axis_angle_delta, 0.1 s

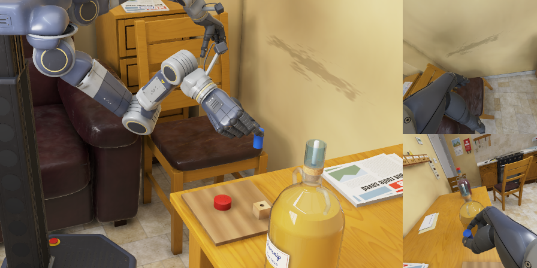R 587 -428 313, 77 10 -63, 13 -99 0, 9, tips 15 30 124, 15 63 126, 7 45 63, -10 42 56, -22 42 51. L 520 236 271, 3 -5 -100, -63 -77 2, 96, tips 15 12 123, 21 -106 124, 4 -106 125, -13 -107 122, -28 -104 102. Base. Camera 398 -1660 950, 4 88 -47, 100 -3 2

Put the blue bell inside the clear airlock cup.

right position: 1.7 -2.6 4.2; rotation: -0.13 -0.78 -0.61 0.5; gripper: 0.0; thumb: 0.1 0.9 -0.2; index: 0.2 -0.8 -0.2; middle: 0.0 -0.1 0.0; ring: 0.0 0.0 0.0; little: 0.1 -0.1 0.1
left position: 0.0 0.0 0.0; rotation: 0.50 -0.86 0.01 0.1
base: 0.0 0.0 0.0
